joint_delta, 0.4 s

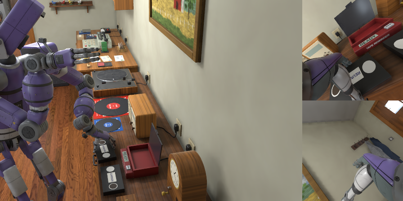R joints 70 -15 -20 122 -3 -76 83, 513 68 698, 53 85 -1, 81 -50 29, 96, tips 15 -12 123, 21 106 124, 4 106 125, -13 107 122. L joints 25 53 -58 114 -2 -86 113, 321 285 26, -1 1 -100, -64 -77 0, 96, tips 16 10 123, 21 -104 125, 4 -103 125, -13 -103 121. Torso joints 487. Camera 1255 -705 1024, -47 76 -46, 85 52 -1

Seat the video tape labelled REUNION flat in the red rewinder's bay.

R498501500499500502500500 L523542528598552428477489t499462503i499520504m500512500r500506501
